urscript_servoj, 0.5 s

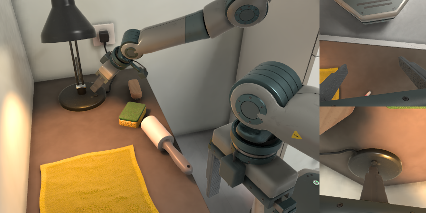R joints 5 25 31 50 3 -31 24, 451 -778 489, 38 -52 -77, 81 58 0, 0. L joints 32 5 -70 92 32 -98 71, 436 -67 618, 0 0 -100, 0 100 0, 128. Torso joints 702. Camera 712 154 1105, -39 -70 -60, -87 49 -1
servoj([0.0919, 0.4287, 0.5331, 0.8760, 0.0609, -0.5340, 0.4102]) # right
rq_move(255) # right
servoj([0.5582, 0.0891, -1.2133, 1.5991, 0.5557, -1.7101, 1.2362]) # left
rq_move(0) # left
set_torso([0.702])

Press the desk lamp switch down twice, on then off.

servoj([0.1271, 0.4364, 0.5241, 0.7702, 0.0544, -0.4582, 0.4051]) # right
servoj([0.5589, 0.0876, -1.2131, 1.5958, 0.5557, -1.7088, 1.2354]) # left
